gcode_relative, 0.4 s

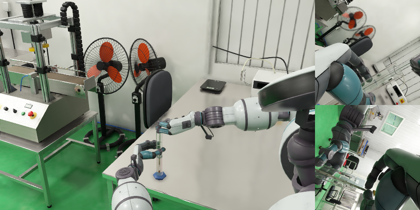R 710 -476 288, 95 -24 -18, 25 97 5, 0, tips 25 44 134, 29 67 136, 9 56 79. L 710 -471 165, -56 -83 0, -83 56 0, 25, tips 21 -34 153, 30 -80 154, 6 -80 154. Camera 168 636 957, 40 -81 -42, -90 -44 -1

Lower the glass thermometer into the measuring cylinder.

T1 G91 G1 X0.0 Y-0.2 Z-6.3
T2 G91 G1 X0.0 Y0.0 Z0.0 A0.0 B0.0 C0.0 S10.9
